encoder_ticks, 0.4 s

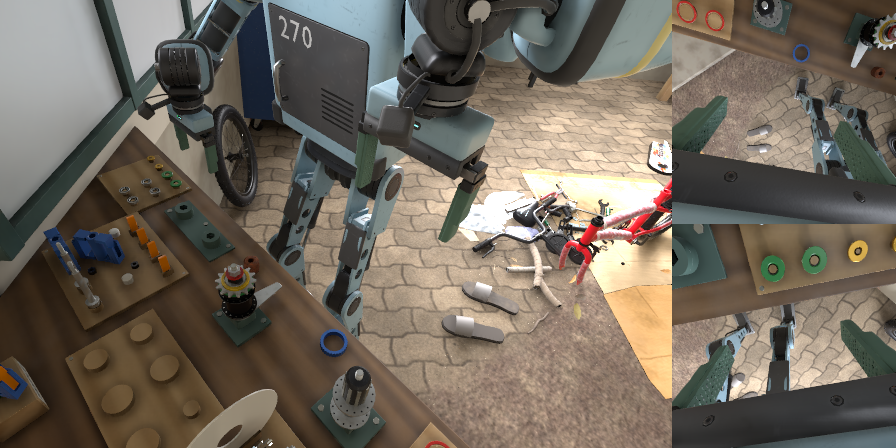R joints 21 34 -39 133 39 -115 58, 263 -190 890, 0 0 -100, 0 -100 0, 110. L joints -10 107 27 126 109 -88 42, 307 381 1148, 0 0 -100, 0 -100 0, 110. Torso joints 519. Base. Camera 617 542 1427, -56 -46 -69, -69 72 8
2283,2438,1602,3557,2497,737,2706,110,1935,3266,2357,3483,3285,1049,2530,110,519,0,0,2048

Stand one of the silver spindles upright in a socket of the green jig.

2283,2438,1602,3557,2496,738,2706,110,1935,3267,2357,3484,3285,1049,2530,110,519,14,60,2074
